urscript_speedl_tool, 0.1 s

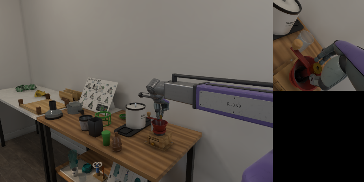R 133 414 1038, 6 100 -1, 41 -1 91, 33, tips 15 24 122, 24 72 123, 6 72 123, -9 31 78, -18 32 70. Base. Camera 596, 0 25 97, 100 1 0

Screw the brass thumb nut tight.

speedl(in_tool([-0.003, -0.006, -0.001, -0.11, 0.01, -1.97]), a=5)
rq_move(163)
set_thumb([0.000, 0.000, 0.000])
set_index([0.000, 0.000, 0.000])
set_middle([0.000, 0.000, 0.000])
set_ring([0.000, 0.000, 0.000])
set_little([0.000, 0.000, 0.000])
set_base([0.000, 0.000, 0.00])
